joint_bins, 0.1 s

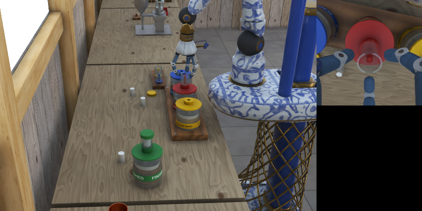R joints -35 1 -45 141 2 38 -83, 326 -43 989, 1 1 -100, 32 95 1, 50, tips 0 -33 146, 28 17 147, -28 16 146. Torso joints 577. Base. Camera 525 1693 1749, -4 -88 -47, -100 4 0

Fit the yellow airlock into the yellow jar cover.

131 124 125 122 124 136 125 98 128 128 128 128 128 128 128 128 128 128 128 128 128
